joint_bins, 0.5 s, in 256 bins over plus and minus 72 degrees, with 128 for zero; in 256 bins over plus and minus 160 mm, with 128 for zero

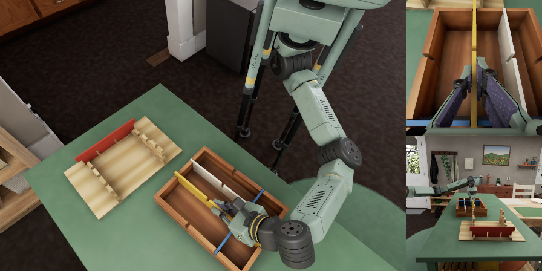R joints -46 77 64 74 62 100 71, 776 -31 925, -20 -72 -67, -96 27 0, 5. Torso joints 618. Camera 986 11 1620, -50 -22 -84, -42 91 1

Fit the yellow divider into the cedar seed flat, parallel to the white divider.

127 125 130 128 130 127 130 0 128
